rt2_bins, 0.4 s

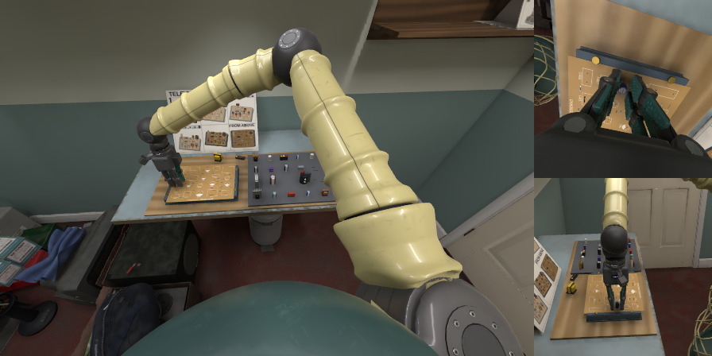R 764 72 62, -1 1 -100, 92 -39 -1, 19. Camera 124 -34 628, 63 -29 -72, -42 -91 0

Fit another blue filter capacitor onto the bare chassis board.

0 111 96 164 128 128 129 212
